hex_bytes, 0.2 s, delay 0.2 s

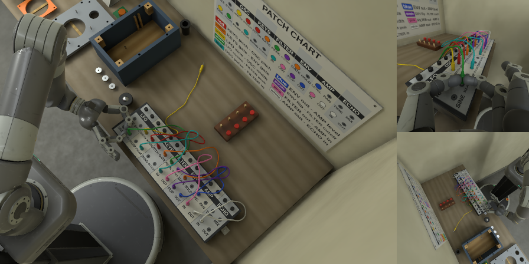R -267 1107 374, 87 28 -40, -42 -1 -91, 2, tips 0 -15 159, 30 94 176, 0 11 161, -30 94 176. Base. Camera 1184, -2 95 32, 100 2 0

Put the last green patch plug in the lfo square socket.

7EA7FB8038037BD7FFFFF800800800800800800800800800800800800800800800
